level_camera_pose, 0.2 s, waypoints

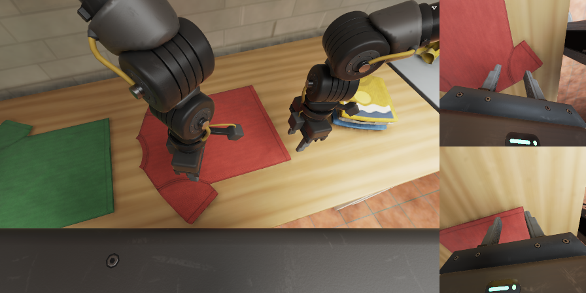R 217 499 309, 0 100 0, 23 0 -97, 48. L -55 448 203, 0 100 0, -14 0 -99, 49. Base. Head 0 60. Camera 576, 0 87 50, 100 0 0
R554625327500600500523500403048 L486612301500600500486500401049 B500500500 E500500

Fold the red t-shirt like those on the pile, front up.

R552630326500600500523500403043 L484623294500600500507500400044 B500500501 E499500
